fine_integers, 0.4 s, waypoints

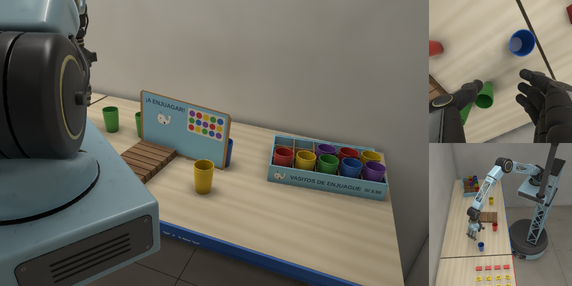R 317 784 138, 0 0 -100, 5 100 0, 73, tips 0 -49 175, 30 47 178, 0 47 178, -30 47 178. Base. Camera 47 -386 584, 53 70 -49, 82 -58 5
31695,78422,13818,826,31360,-13,7333,0,-4914,17547,3034,4718,17803,0,4748,17787,-3034,4689,17773,0,0,0

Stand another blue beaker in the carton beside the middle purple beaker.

23463,83255,12093,857,31355,-24,7575,0,-5114,17547,3034,4818,17803,0,4848,17787,-3034,4889,17773,-4,1,2
